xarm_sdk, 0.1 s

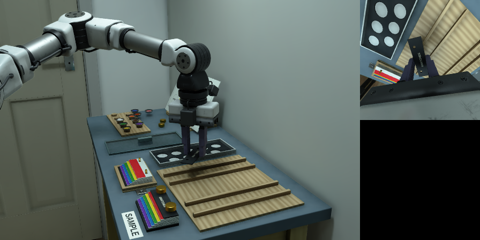R 706 2 67, 1 0 -100, 77 -64 1, 29. Base. Camera 460 -749 407, 26 91 -31, 96 -28 -2
arm.set_servo_cartesian([705.7, 1.7, 66.6, 179.3, -0.2, 50.5])
arm.set_gripper_position(224)
base.move(0.0, 0.0, 0.0)

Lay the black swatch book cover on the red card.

arm.set_servo_cartesian([683.3, 7.8, 66.1, 179.7, 0.0, 26.5])
arm.set_gripper_position(164)
